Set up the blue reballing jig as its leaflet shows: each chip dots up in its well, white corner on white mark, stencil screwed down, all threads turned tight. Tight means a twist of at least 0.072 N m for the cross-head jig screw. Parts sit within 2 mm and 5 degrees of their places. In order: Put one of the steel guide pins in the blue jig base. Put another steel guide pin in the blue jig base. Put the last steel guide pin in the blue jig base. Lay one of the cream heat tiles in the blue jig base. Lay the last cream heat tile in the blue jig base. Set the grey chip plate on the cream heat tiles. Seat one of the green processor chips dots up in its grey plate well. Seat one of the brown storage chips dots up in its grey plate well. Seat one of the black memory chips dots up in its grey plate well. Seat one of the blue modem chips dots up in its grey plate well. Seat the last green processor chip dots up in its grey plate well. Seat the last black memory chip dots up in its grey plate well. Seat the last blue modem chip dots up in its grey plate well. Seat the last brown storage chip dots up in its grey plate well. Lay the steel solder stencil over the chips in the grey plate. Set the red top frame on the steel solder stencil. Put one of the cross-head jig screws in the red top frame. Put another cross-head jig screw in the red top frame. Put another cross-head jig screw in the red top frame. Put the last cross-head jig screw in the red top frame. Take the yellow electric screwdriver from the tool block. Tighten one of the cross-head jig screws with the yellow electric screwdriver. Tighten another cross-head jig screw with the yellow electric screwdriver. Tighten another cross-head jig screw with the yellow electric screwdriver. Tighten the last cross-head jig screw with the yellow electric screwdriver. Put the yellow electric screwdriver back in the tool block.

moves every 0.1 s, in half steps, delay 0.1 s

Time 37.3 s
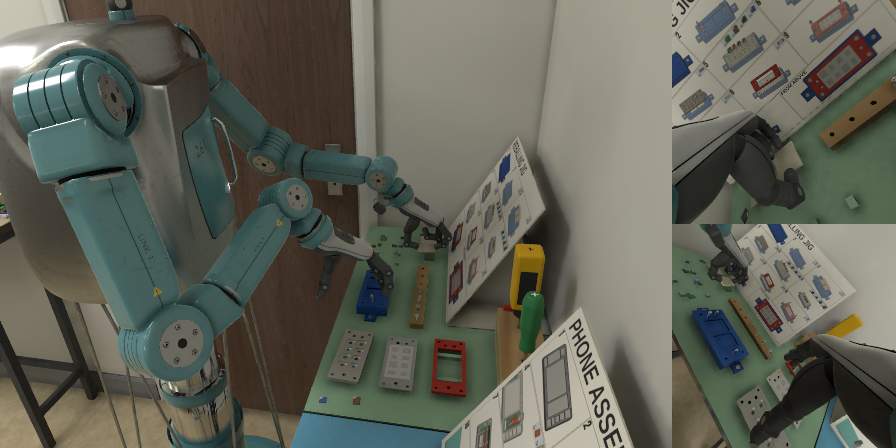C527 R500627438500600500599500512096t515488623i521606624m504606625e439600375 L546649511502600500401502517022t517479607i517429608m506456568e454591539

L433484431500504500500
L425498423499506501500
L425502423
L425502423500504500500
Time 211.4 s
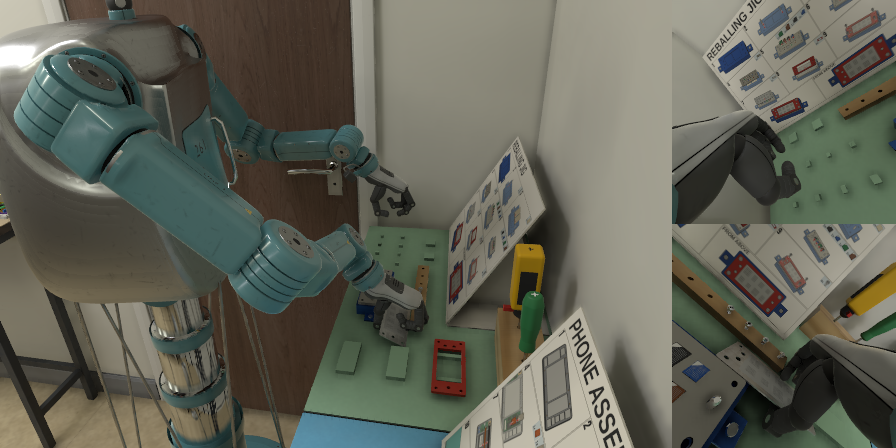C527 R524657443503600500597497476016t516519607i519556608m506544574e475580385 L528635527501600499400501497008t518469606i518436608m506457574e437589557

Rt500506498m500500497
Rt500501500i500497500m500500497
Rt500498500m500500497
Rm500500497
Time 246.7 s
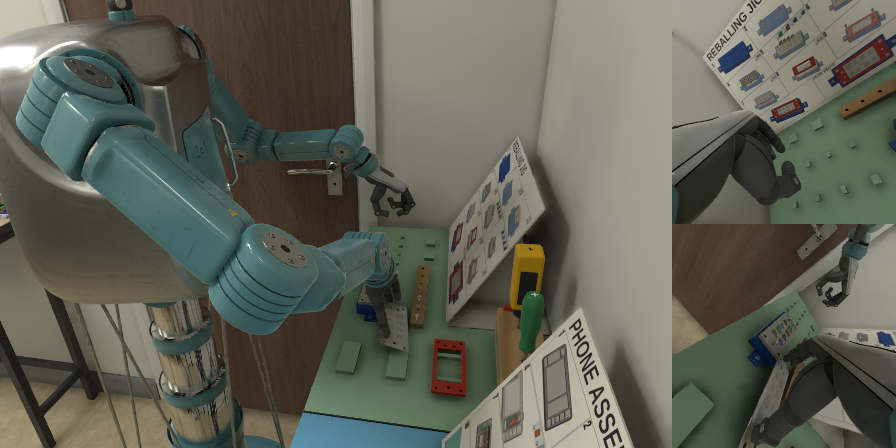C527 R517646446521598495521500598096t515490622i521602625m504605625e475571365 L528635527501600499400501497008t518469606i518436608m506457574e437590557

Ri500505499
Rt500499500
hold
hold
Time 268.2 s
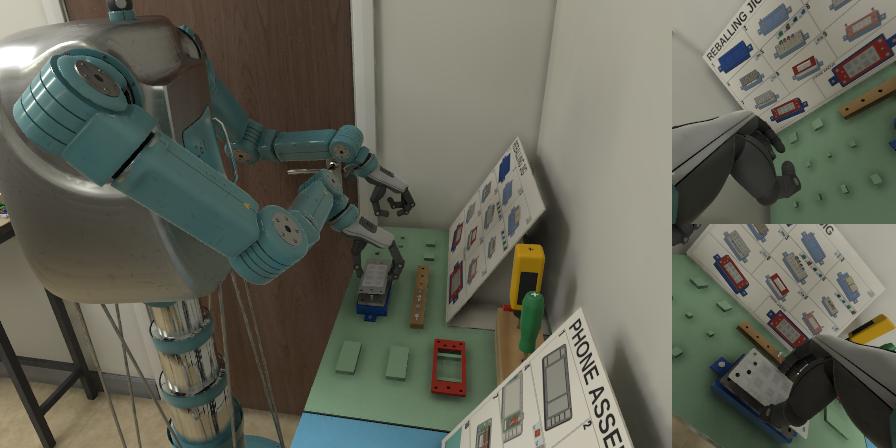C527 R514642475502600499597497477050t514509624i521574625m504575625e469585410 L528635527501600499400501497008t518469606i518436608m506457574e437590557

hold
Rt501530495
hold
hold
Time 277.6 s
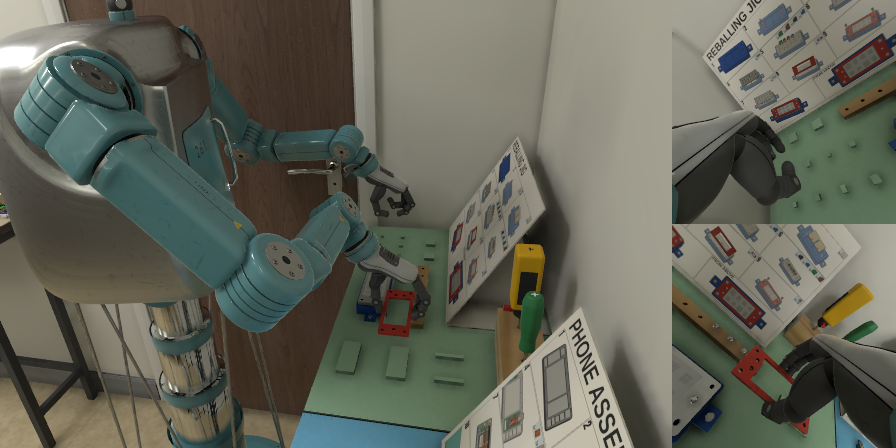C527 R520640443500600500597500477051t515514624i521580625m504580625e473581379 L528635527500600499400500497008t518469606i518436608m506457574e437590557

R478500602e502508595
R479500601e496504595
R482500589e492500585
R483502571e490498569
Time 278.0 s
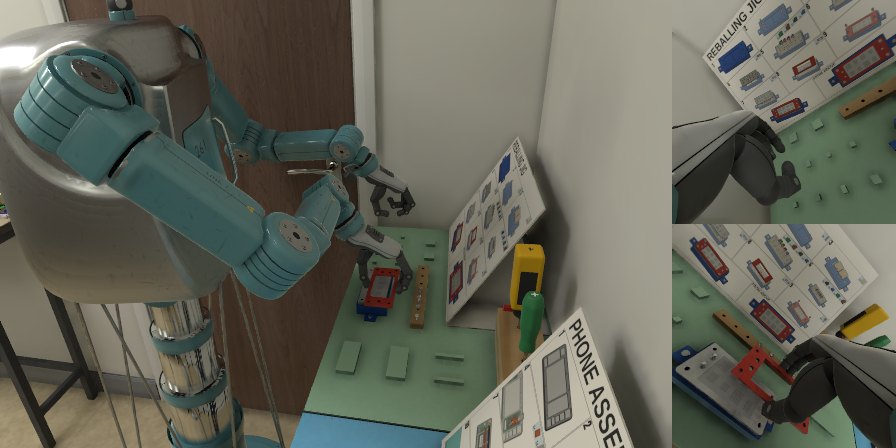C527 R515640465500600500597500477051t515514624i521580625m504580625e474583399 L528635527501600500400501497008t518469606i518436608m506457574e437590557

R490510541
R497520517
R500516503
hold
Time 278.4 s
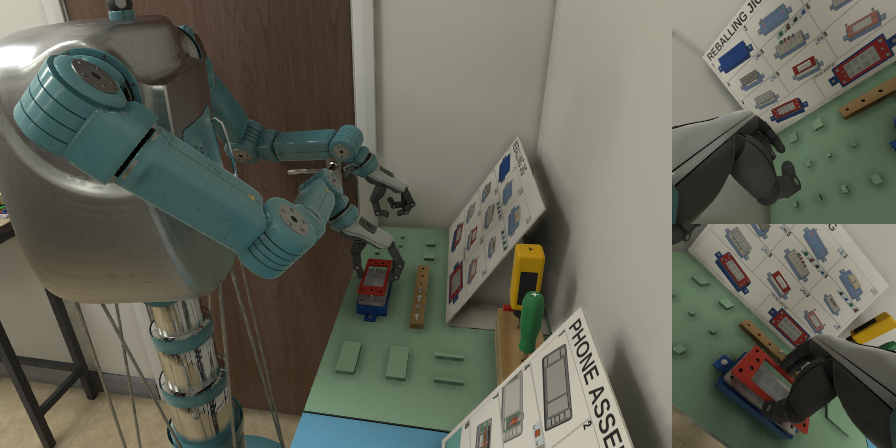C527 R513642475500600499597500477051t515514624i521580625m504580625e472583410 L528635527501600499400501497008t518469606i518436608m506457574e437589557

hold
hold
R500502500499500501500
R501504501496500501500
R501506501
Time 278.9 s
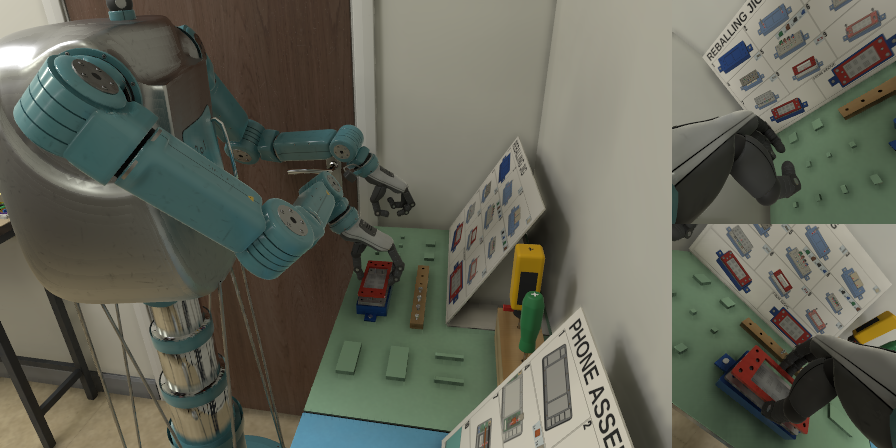C527 R513643475500600499597500477051t515514624i521580625m504580625e471583410 L528635527501600499400501497008t518469606i518436608m506457574e437590557

R500508500
hold
R500504500
hold
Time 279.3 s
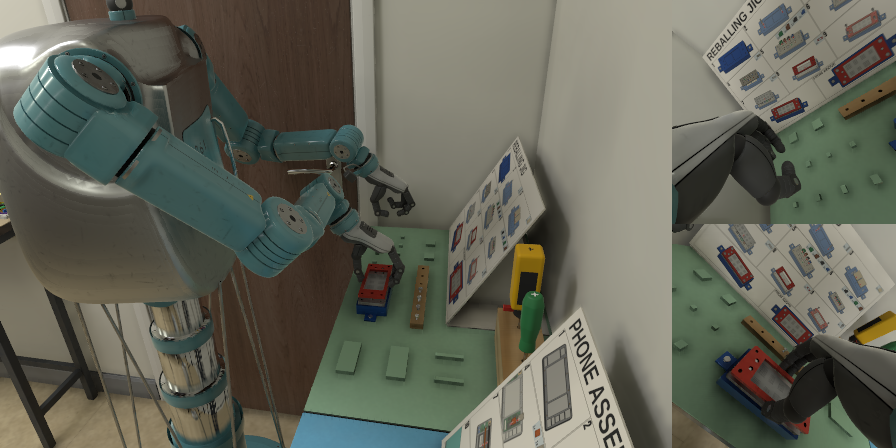C527 R513644475500600498597500477051t515514624i521580625m504580625e471583411 L528635527501600499400501497008t518469606i518436608m506457574e437590557

hold
hold
R499490501
R499482501
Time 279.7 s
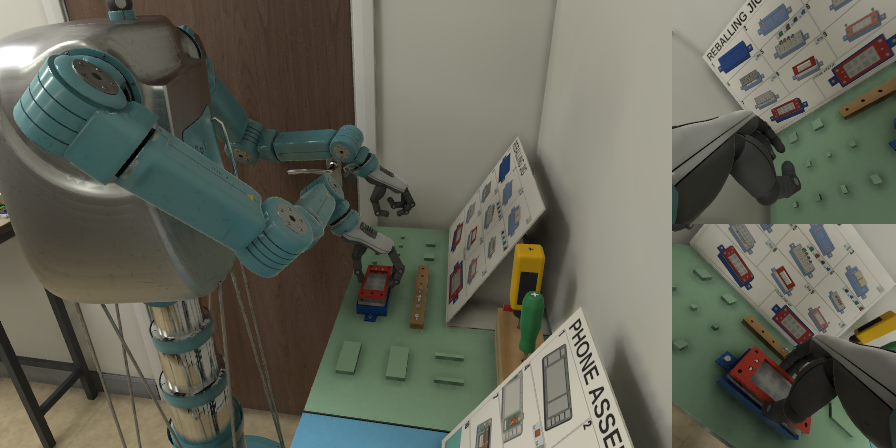C527 R513645475500600498597500477051t515514624i521580625m504580625e471583411 L528635527501600499400501497008t518469606i518436608m506457574e437590557

R500486500
hold
hold
R501504499
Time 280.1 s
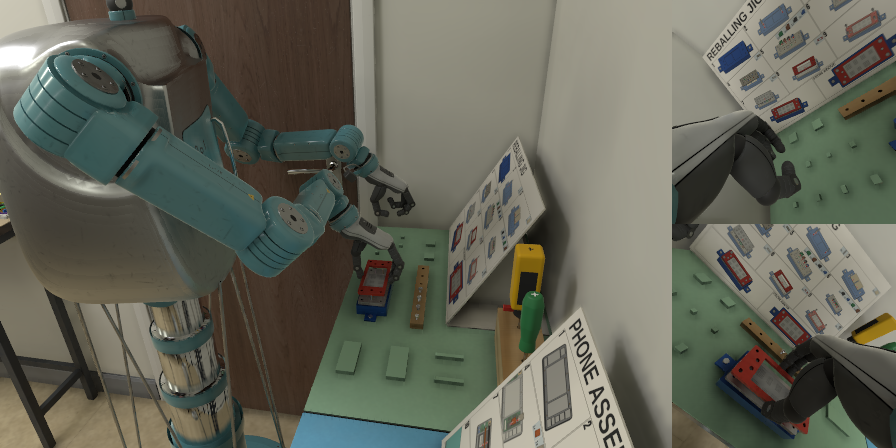C527 R513642475500600498597500477051t515514624i521580625m504580625e471583411 L528635527501600499400501497008t518469606i518436608m506457574e437589557

R501508499
hold
hold
R500504500
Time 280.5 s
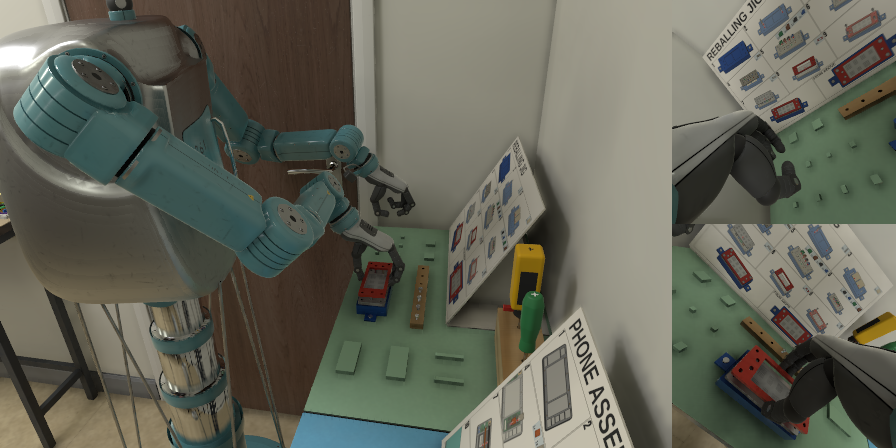C527 R513643475500600498597500477051t515514624i521580625m504580625e471583411 L528635527501600499400501497008t518469606i518436608m506457574e437590557

R500508500
hold
R500502500
hold
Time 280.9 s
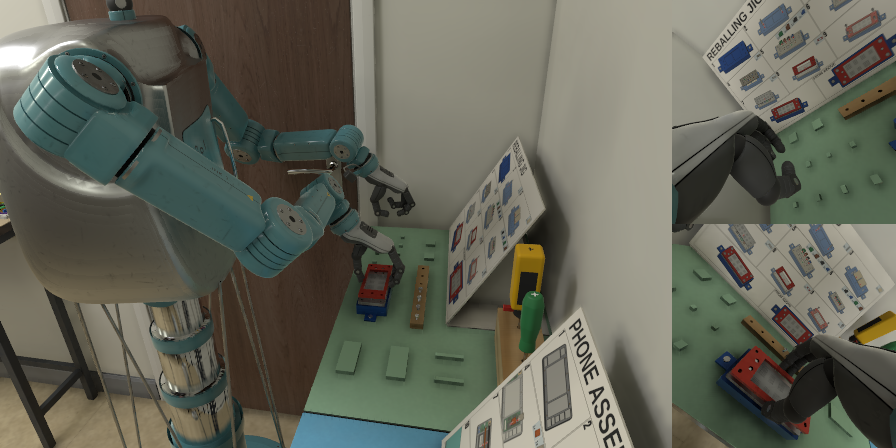C527 R513645475500600498597500477051t515514624i521580625m504580625e471583411 L528635527501600499400501497008t518469606i518436608m506457574e437590557

hold
R500508500
R500514500
hold
R500502500t502520496i500486498
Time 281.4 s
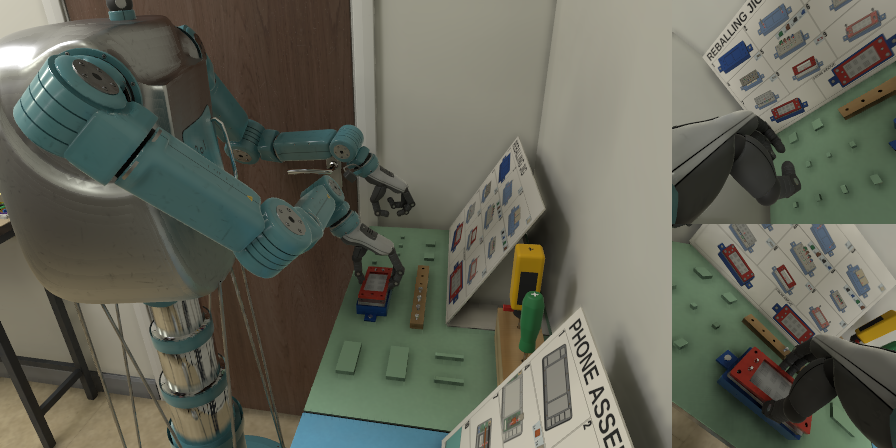C527 R513646475500600498597500477049t515515624i521579625m505579625e470584412 L528635527501600499400501497008t518469606i518436608m506457574e437590557

R500500500
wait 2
Rt500511499i500493500m500496499 Li500501500
Rt500501500i499500500m500499500 L500498500
Rt500499500i500501500m500501500
Rt500499500i500501500m500501500 L500496500
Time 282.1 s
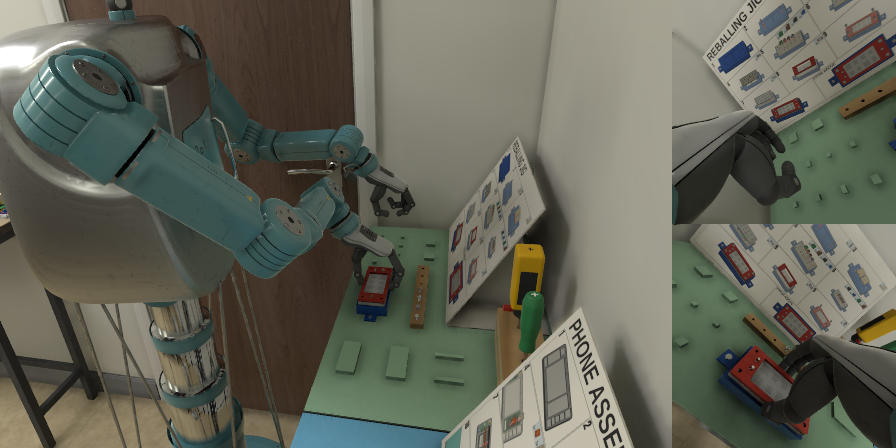C527 R513646475500600498597500477052t516513624i522580625m505580626e470584412 L528635527501600499400500497008t518469606i518437608m506457574e437589557

Rt500499500i500502500m500502500 L500498500
R500498500t500498500i500503500m500503500
R500484500t500495500i500506500m500505500
R501470496i500504500
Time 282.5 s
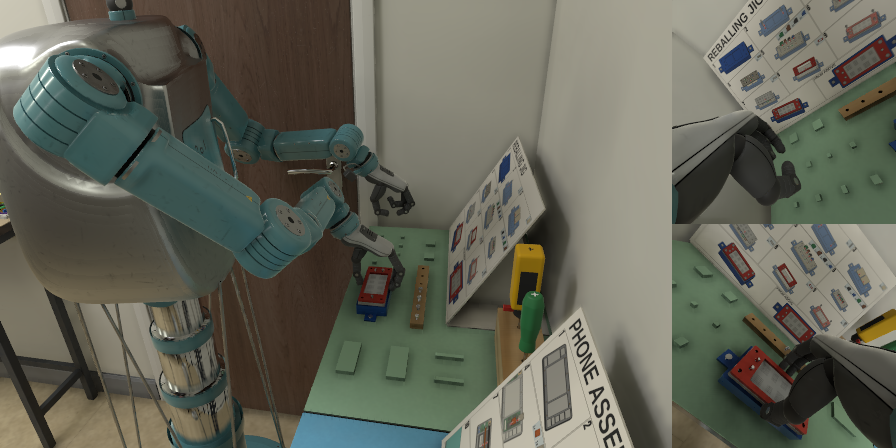C527 R513646475500600498597500477057t516511624i522582625m505582626e470584412 L528634527501600499400501497007t518469606i518437608m506457574e437589557

R503464477500494500500t500498500
R503466455500488500500i499500500e522492438
R507480431500482500500e522492409
R508492412500478500500e514490392
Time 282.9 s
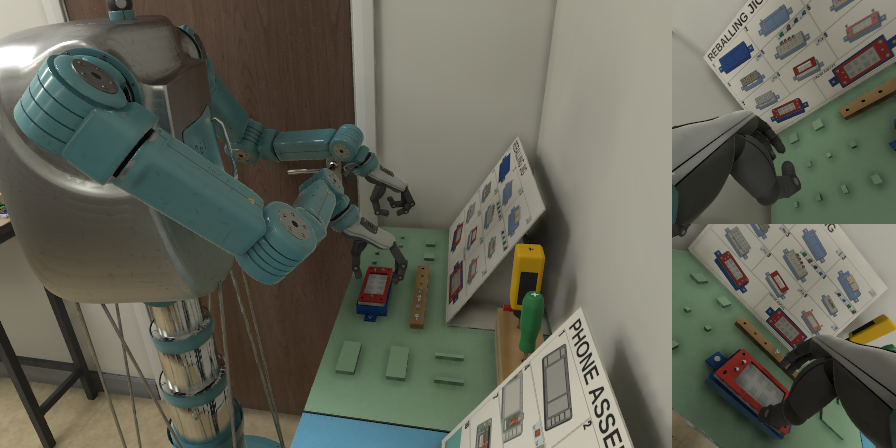C527 R514639470500600498598500481064t516507624i522586625m505586626e473583404 L528634527501600499400501497007t518469606i518437608m506457574e437589557

R509500405501476501500e504488383
R511500404501476501500e497480384
R509502405501476501500e491476390
R508500412503478500500e487472400
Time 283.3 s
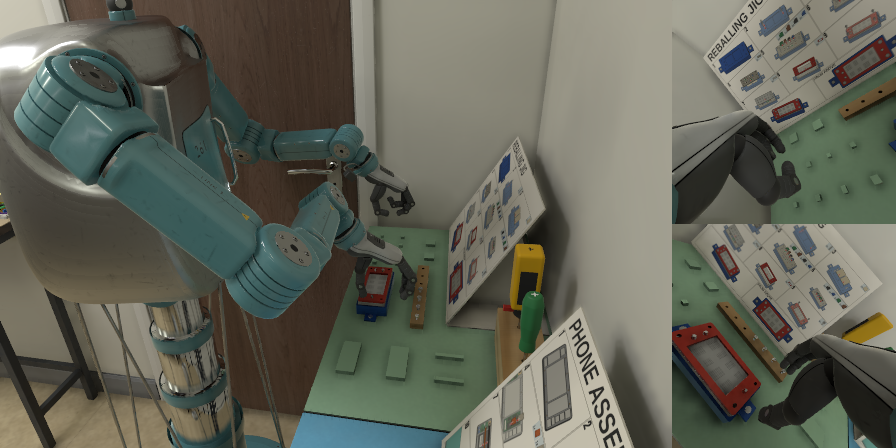C527 R515639451500600499600500498064t516507624i521586625m505586626e474580380 L528634527501600499400501497007t518469606i518437608m506457574e437589557

R505500432501482501500
R504500453500488500500 L500500497
R503500477 L504504484500506500500
L507510465500516500500
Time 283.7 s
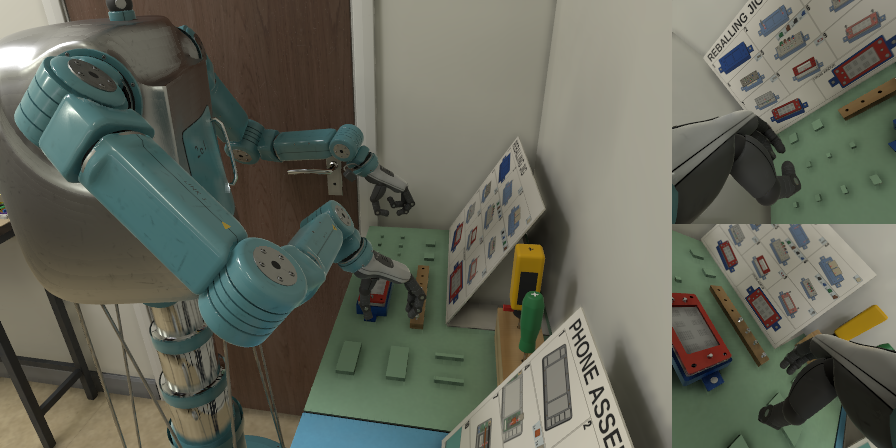C527 R516638436501600500599499511064t516507624i521586625m505586626e471575364 L528634527501600499400501497007t518469606i518437608m506457574e437590557

L512512436500526500500
L515514414500534500500
R501500499 L518514402500540500500
L519514398500542500500
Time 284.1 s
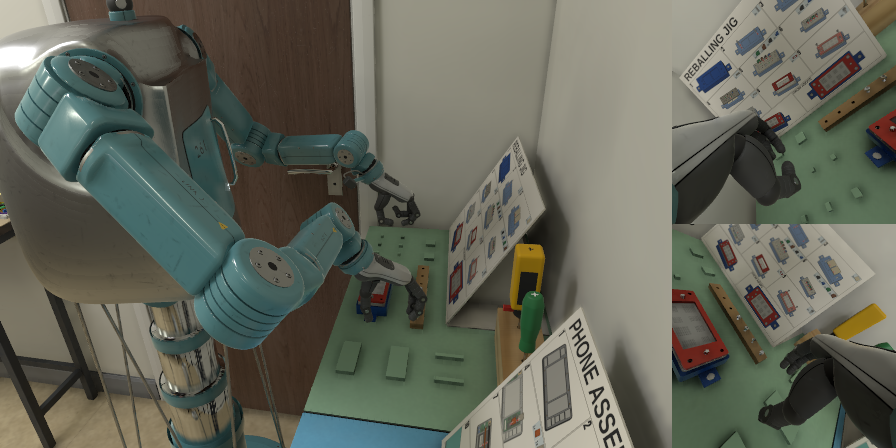C527 R516639435501600500599499512064t516507624i521586625m505586626e471575363 L530637515500600499401501514007t518469606i518437608m506457574e442591553

L519514398500542500500
L519514398499542499500
L519514398499540499500
L516514401500540500500
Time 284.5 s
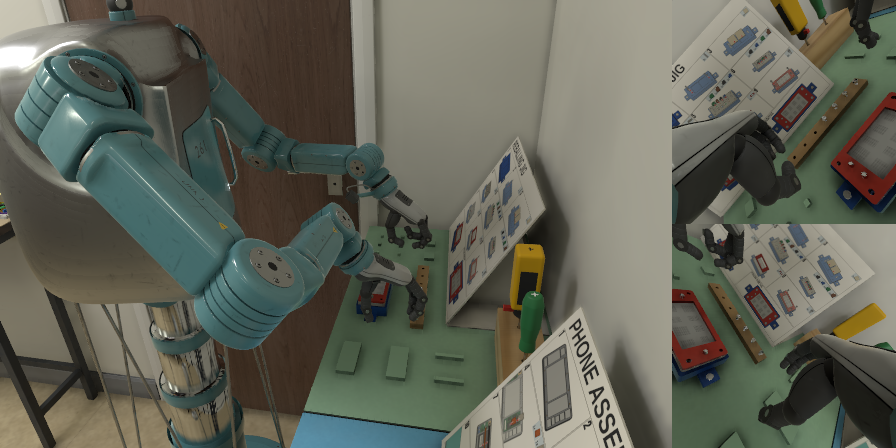C527 R517639435501600500599499512064t516507624i521586625m505586626e471575363 L534640493500600500410500544007t518469606i518437608m506457574e452591544

L515514411500536500500
L515516425499530499500
L510520453499518499500
L503524480500508500500
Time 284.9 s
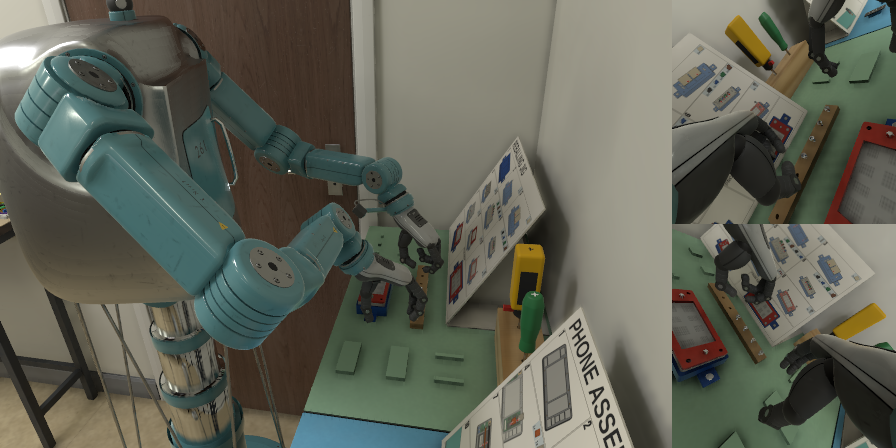C527 R517639435501600500599499512064t516507624i521586625m505586626e471575363 L537643474500600500424501566007t518469606i518437608m506457574e461588532

L499518496
hold
hold
hold
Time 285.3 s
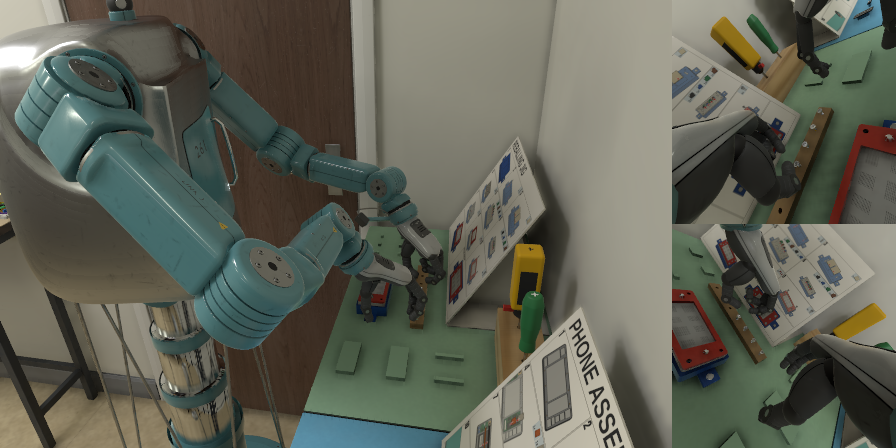C527 R517639435501600500599499512064t516507624i521586625m505586626e471575363 L537646471500600500427500568007t518469606i518437608m506457574e462588529

L499510501
L499520501
L500524500500502500500
L501522499
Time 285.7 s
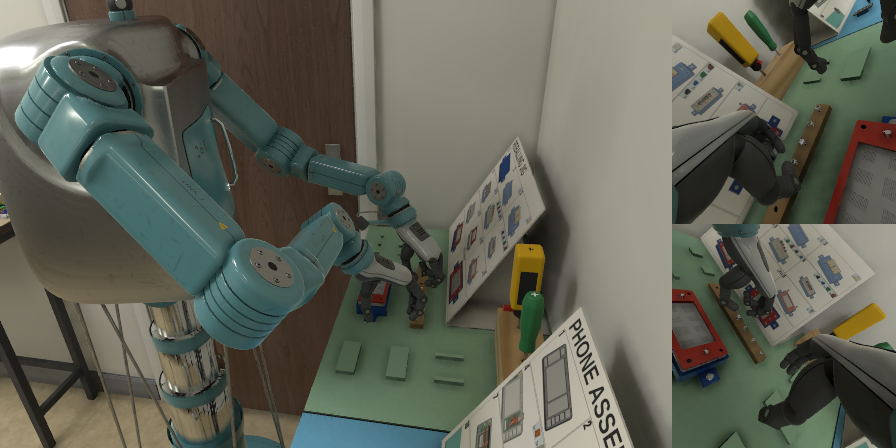C527 R517639435501600500599499512064t516507624i521586625m505586626e471575363 L537649472500600500427500568007t518469606i518437608m506457574e462589529

L500514500
hold
hold
hold
Lt500495500i501505500
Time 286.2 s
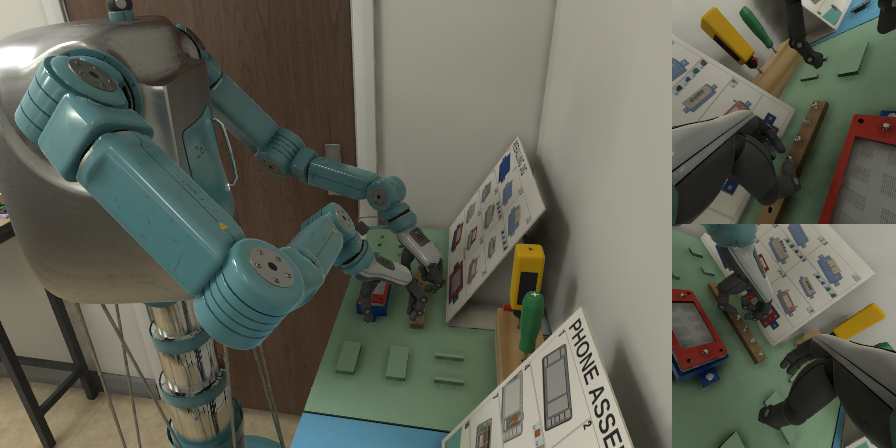C527 R517639435501600500599499512064t516507624i521586625m505586626e471575363 L537652472500600500427501569007t518469606i518437608m506457574e462589528

hold
Li501505500
Li500505500
Lt500499500i500505500
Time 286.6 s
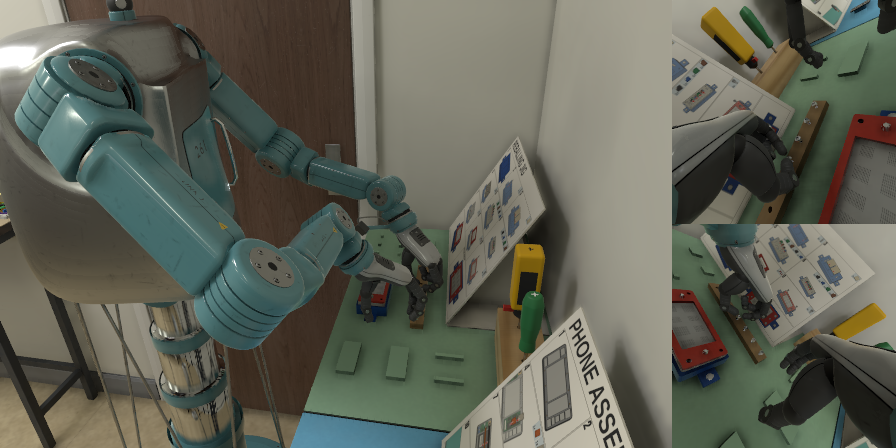C527 R517639435501600500599499512064t516507624i521586625m505586626e471575363 L537652472500600500427501569000t518465606i519442608m506457574e462589528

Lt500499500i500505500
Lt500498500i501504499
Lt500497500
L500492500t500496500
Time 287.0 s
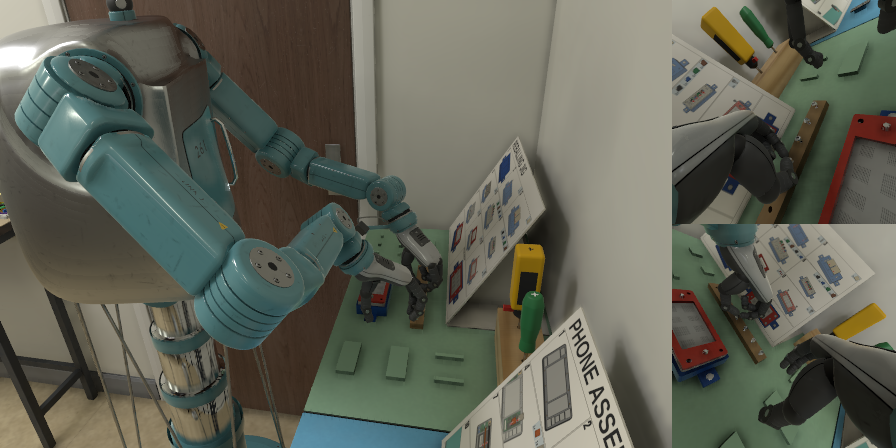C527 R517639435501600500599499512064t516507624i521586625m505586626e471575363 L537652472500600500427501569000t518463607i519448608m506457574e462589528

L500478500t500496500
L496460504t500495500i499500500
L489446511t500499499i500502499
L470450530t501497497i501505497m500500498
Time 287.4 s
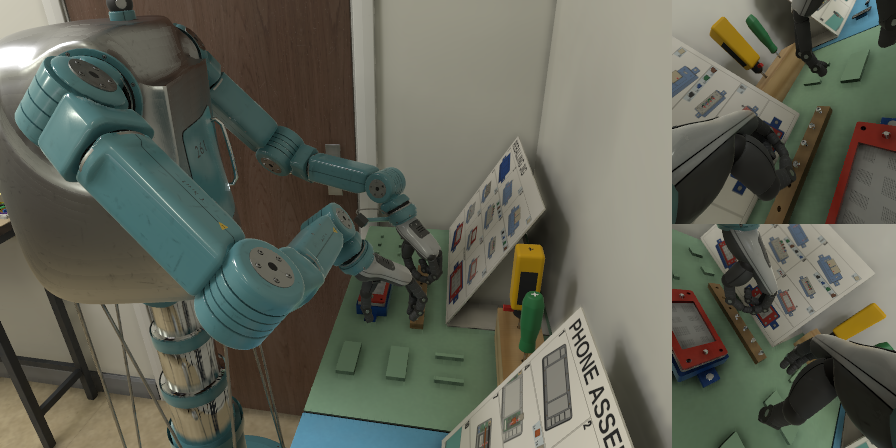C527 R517639435501600500599499512064t516507624i521586625m505586626e471575363 L537645472501600500427501569000t517459607i519447608m506457574e462588530

L448468553t501495496i501507496m500500497
L437486564i501506497m500500497
L440498561m500500497
L456508544t501497498i501504498m500500497
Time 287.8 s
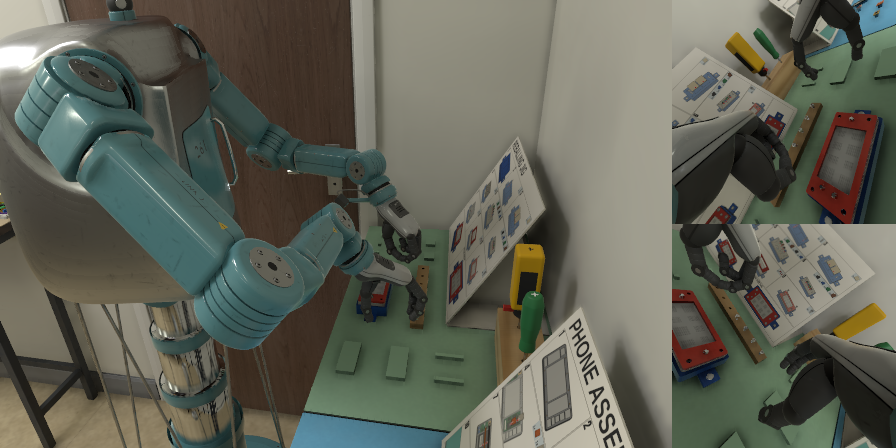C527 R517639435501600500599499512064t516507624i521586625m505586626e471575363 L526639483501600500427501569000t518459606i519449607m507457571e454590543

R500500500 L477522520t500499499i500501499m500500497
L492524506t500499499m500500497
Lt500499499m500499498
L500502500500498500500
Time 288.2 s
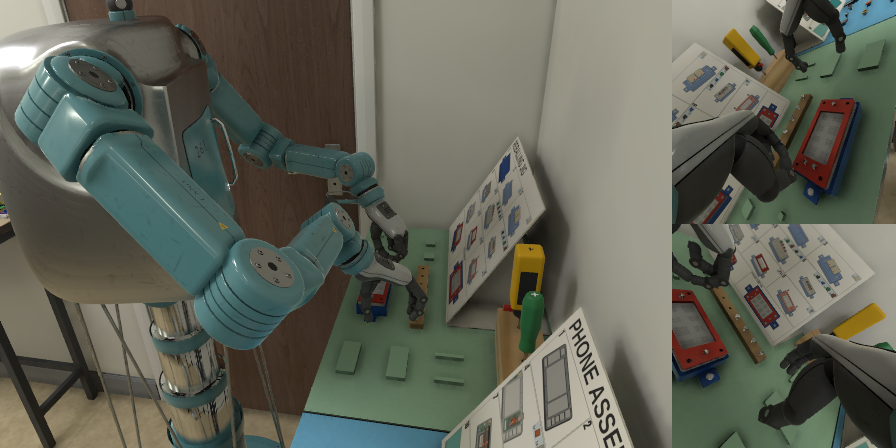C527 R517639435501600500599499512064t516507624i521586625m505586626e471575363 L522643487501600500427501569000t518460606i519449607m507457567e448590549

Lm500500501
hold
hold
L497500500
L493498499
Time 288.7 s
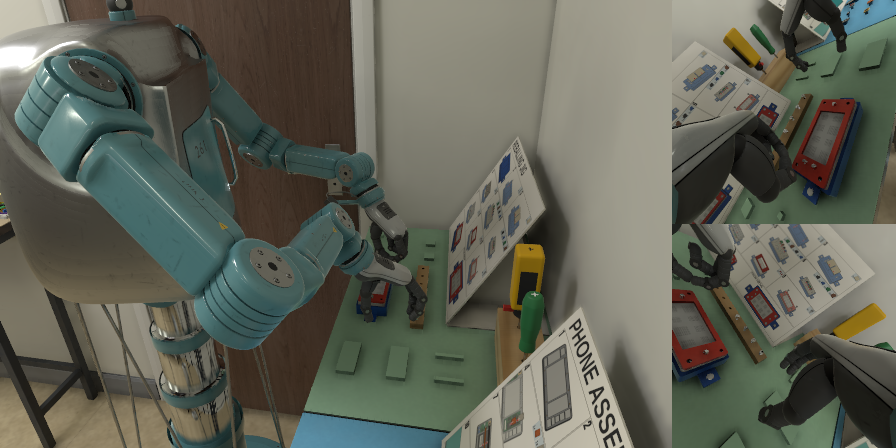C527 R517639435501600500599499512064t516507624i521586625m505586626e471575363 L522643487501600499427501568000t517461606i519449607m507456568e448590548

hold
L497500500
L499504501
L500510500
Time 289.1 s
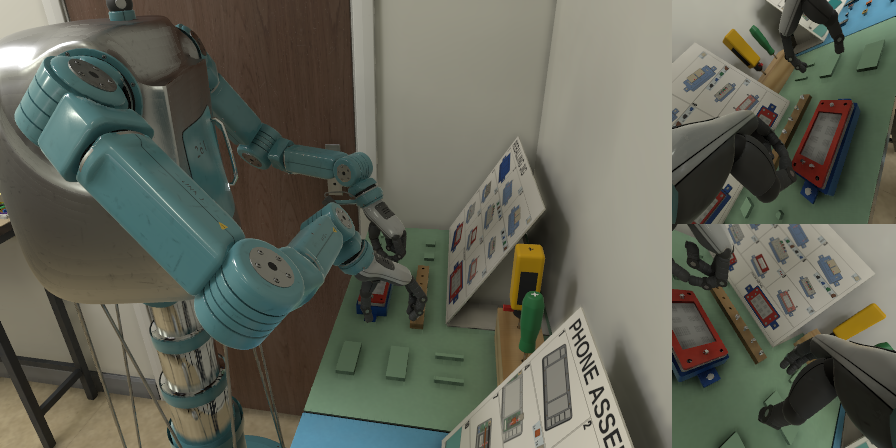C527 R517639435501600500599499512064t516507624i521586625m505586626e471575363 L521643487501600500427501568000t517461606i519449607m507456568e447590549

L500514500
L500514500
L500508500
Lt500499499
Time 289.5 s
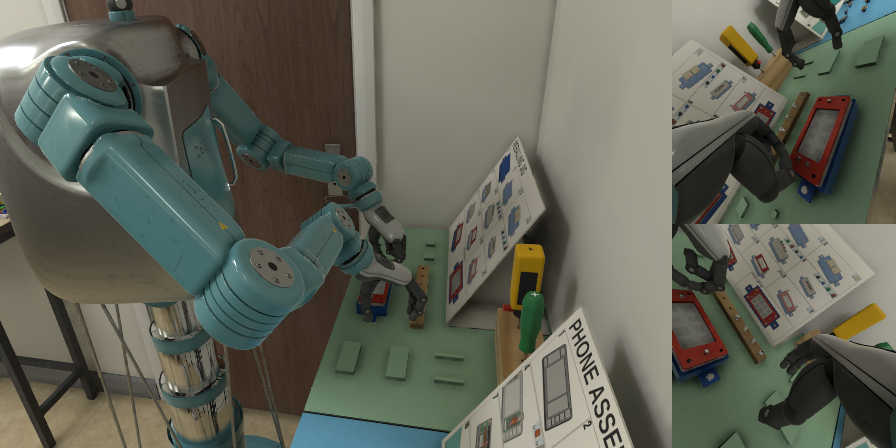C527 R517639435501600500599499512064t516507624i521586625m505586626e471575363 L521645487501600500427501568000t517461606i519449607m507456568e447591548

hold
hold
L503504500
L506506500
L506508500
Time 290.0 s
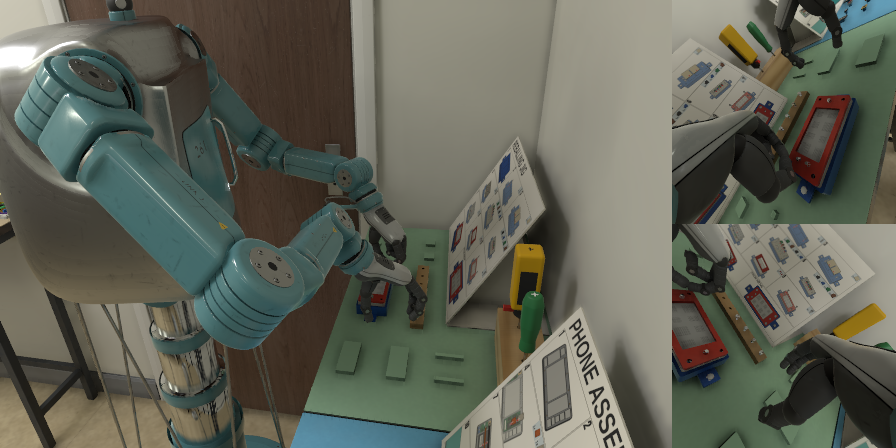C527 R517639435501600500599499512064t516507624i521586625m505586626e471575363 L521646487501600500427501568000t517461606i519449607m507456568e447591548

L506508500
L503506500
hold
hold
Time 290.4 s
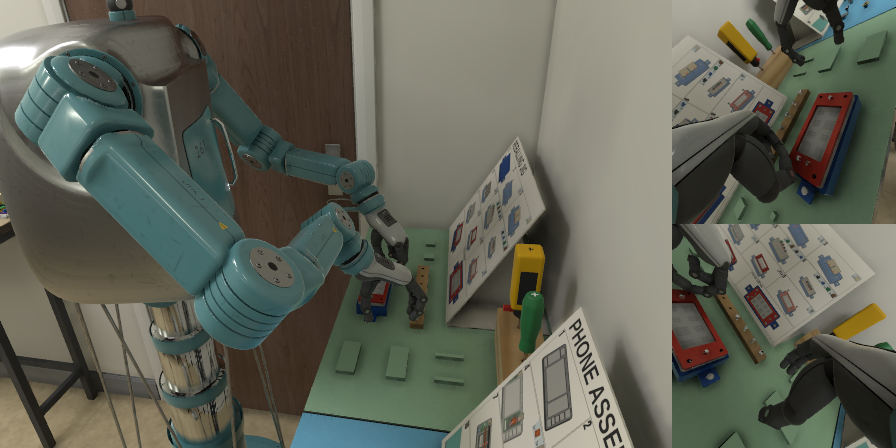C527 R517639435501600500599499512064t516507624i521586625m505586626e471575363 L522647487501600500427501568000t517461606i519449607m507456568e448591547

Li500501500
Lt500501500i500498500m500500502
Lt500505501i499492501
Lt500508502i498489500m500500502
Lt500507500m499500502
Lt500504500i499495500m499500502
L500498500m500500502
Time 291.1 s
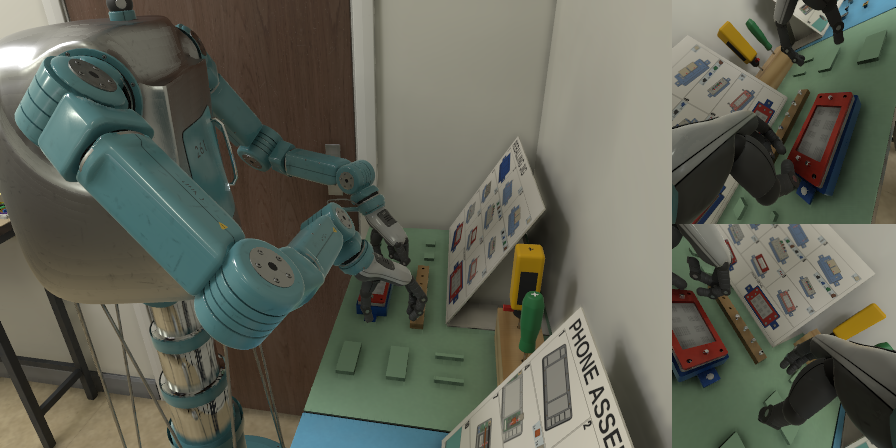C527 R517639435501600500599499512064t516507624i521586625m505586626e471575363 L522647487501600500427501568005t517468607i518439607m507457570e448591547

L500484500m500500502
L503472494m500500502
L514476477m500500502
L527488456
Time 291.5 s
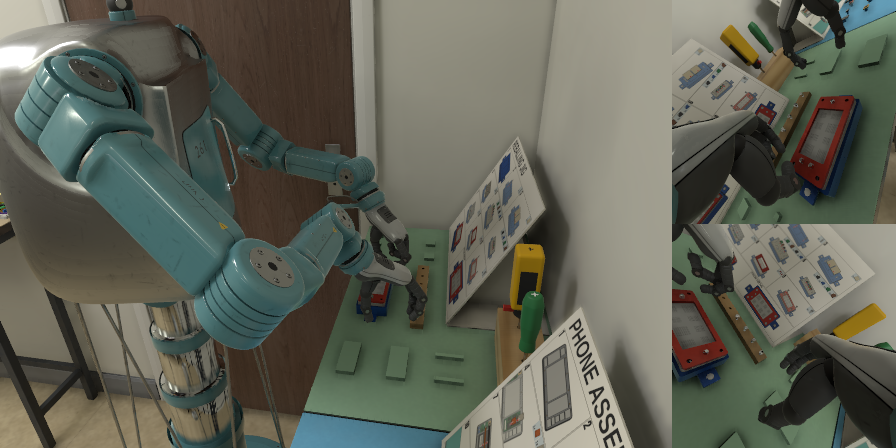C527 R517639435501600500599499512064t516507624i521586625m505586626e471575363 L522644487501600500427501568007t517469606i518437608m506457573e448591548

L541494430
L549498416
L549500419
L541504430
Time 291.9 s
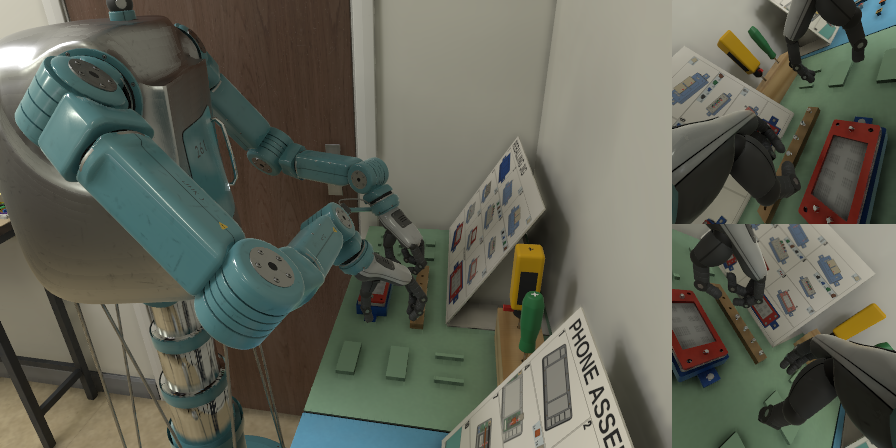C527 R517639435501600500599499512064t516507624i521586625m505586626e471575363 L530643474500600500427501568008t517469607i518436608m506457574e457591536

L525516457
L510524482
L501518496
hold
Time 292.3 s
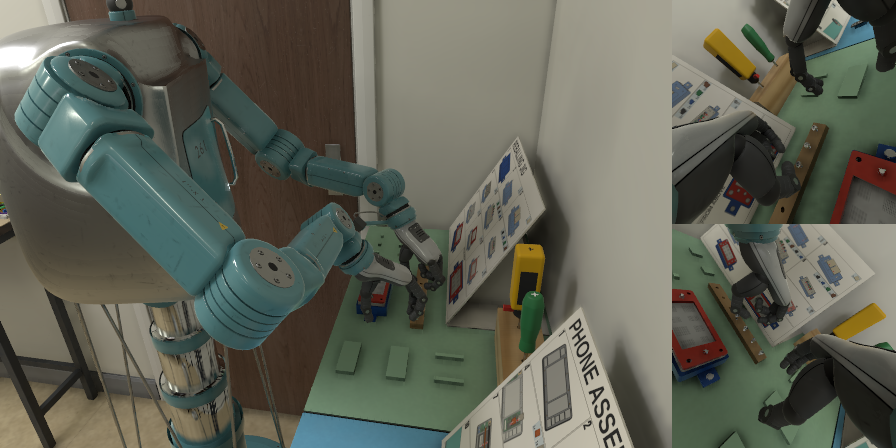C527 R517639435501600500599499512064t516507624i521586625m505586626e471575363 L536646464500600500427500568008t517469607i518436608m506457574e462589525

hold
hold
L501510501
L500520503
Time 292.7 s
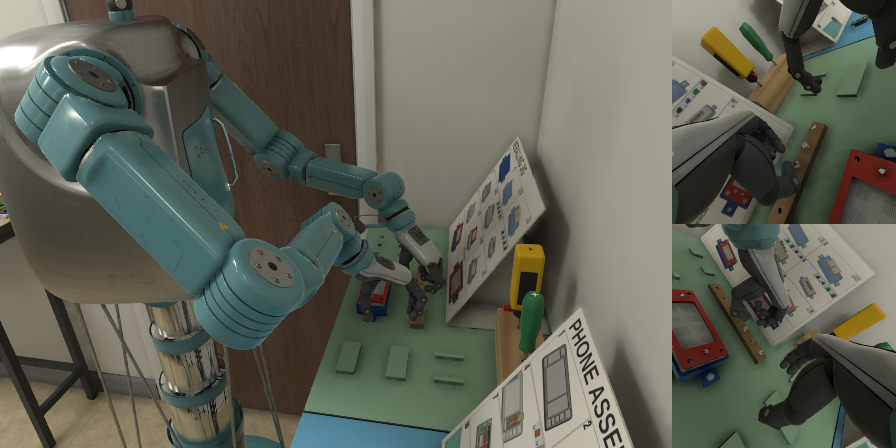C527 R517639435501600500599499512064t516507624i521586625m505586626e471575363 L536647464501600500427501568008t517469607i518436608m506457574e462589525

L500524500500502500500
L499522499
L500514500
hold
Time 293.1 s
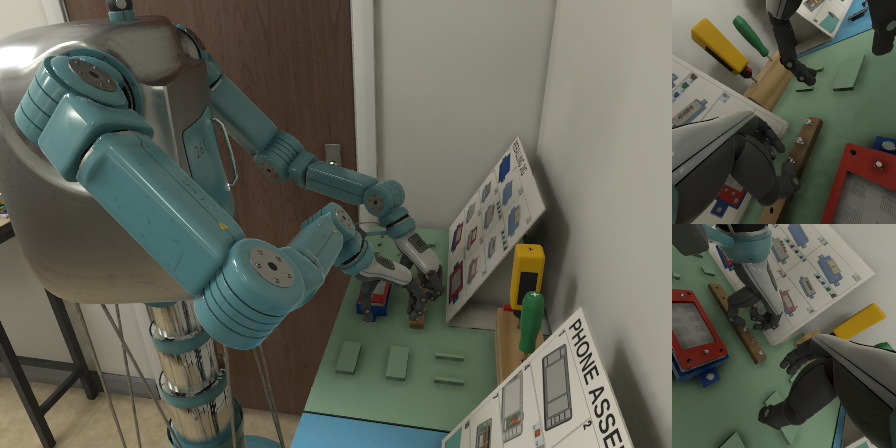C527 R517639435501600500599499512064t516507624i521586625m505586626e471575363 L535651464500600500427501569008t517469607i518436608m506457574e462590523

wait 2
Lt500495500i500504500
hold
Li500504500
Li500504500
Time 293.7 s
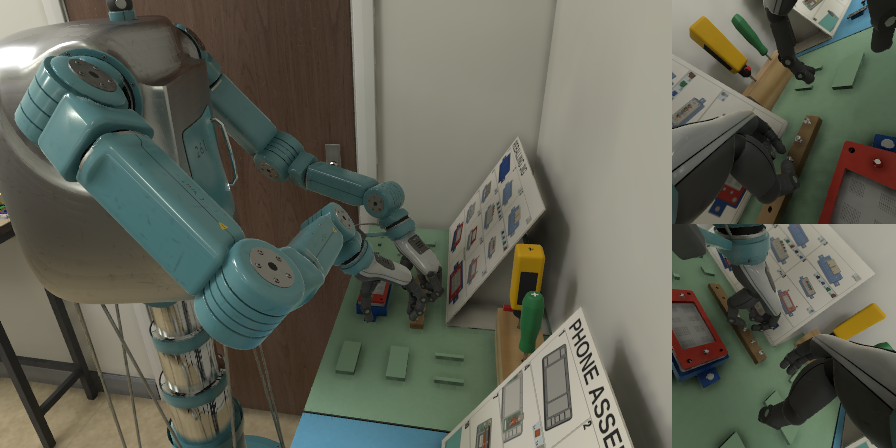C527 R517639435501600500599499512064t516507624i521586625m505586626e471575363 L535652464501600500427501569003t517466607i518439608m506457574e462590523

Li500504500
Lt500499500i500504500
Lt500498500i500504500
Lt500497500i500504500
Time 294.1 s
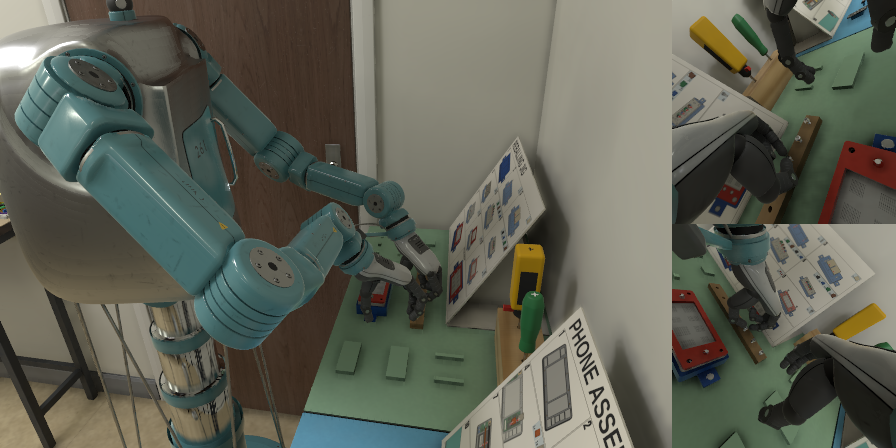C527 R517639435501600500599499512064t516507624i521586625m505586626e471575363 L536652464501600500427501569000t517464607i518443608m506457574e462590523

Lt501500500i500502500
Lt501500498i501502498
Lt501497497i501504497m500500497
Lt500495496i501505496
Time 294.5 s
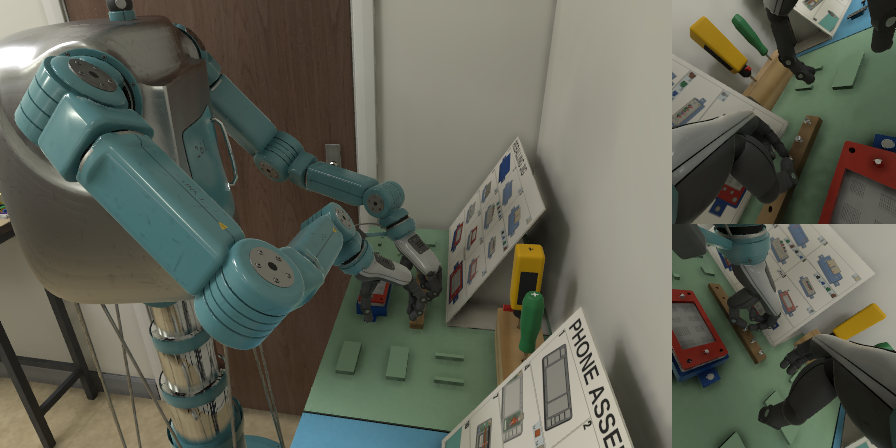C527 R517639435501600500599499512064t516507624i521586625m505586626e471575363 L536652464501600500427501569000t518464607i519445609m506457574e462590523

L500492500t500495497i501505497m500500497
L500478500t500494497i501506497m500500497
L496460499m500500497
L484446496m500500497
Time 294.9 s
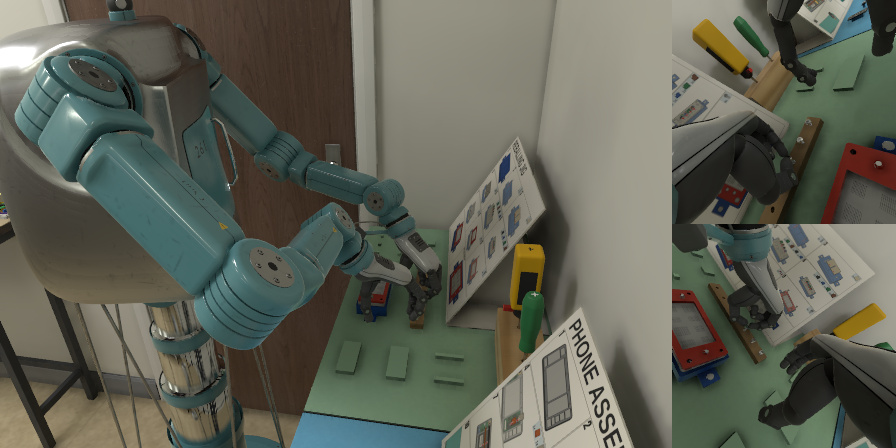C527 R517639435501600500599499512064t516507624i521586625m505586626e471575363 L536650464501600500427501569000t518464606i519446608m506457570e462590524

L462450490m500500497
L432468483
L416486479m500500497e456524524
L421498481e458522517
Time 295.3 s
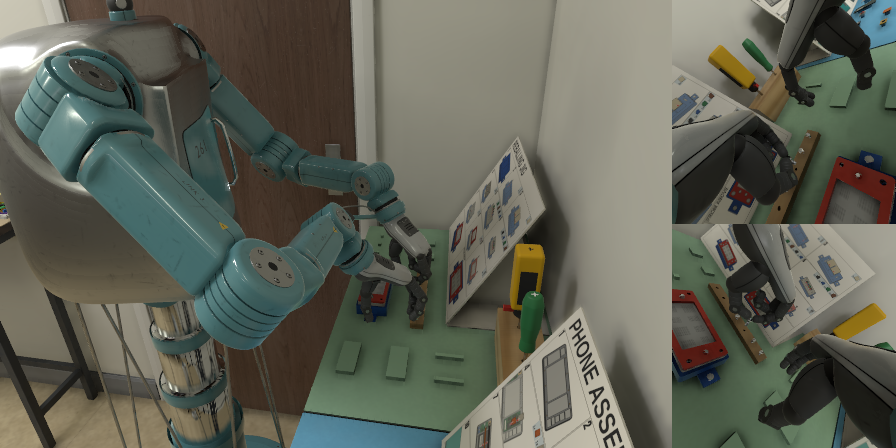C527 R517639435501600500599500512064t516507624i521586625m505586626e471575363 L528640462501600500427501569000t517464606i519446608m507457567e458592529

L443508486e466516509
L472520492m500499498
L491522497
hold
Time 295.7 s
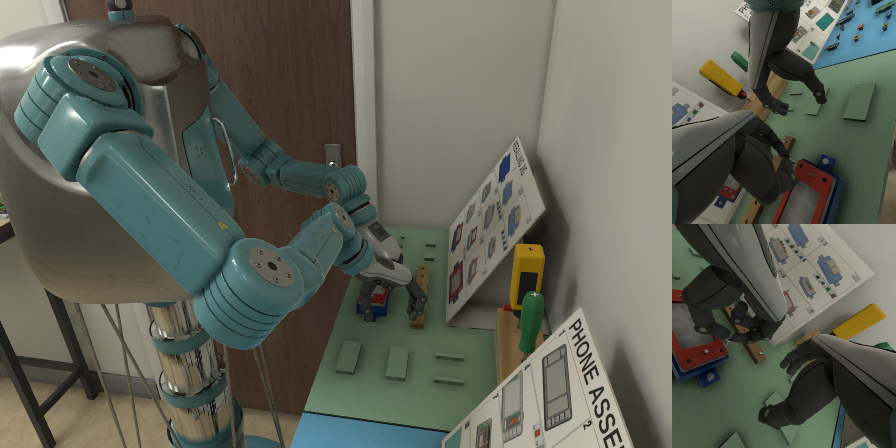C527 R517638435501600500599499512064t516507624i521586625m505586626e471575363 L515641459501600500427501569000t517464606i519446608m507456564e451595531

L500504500
hold
hold
L500498500
hold
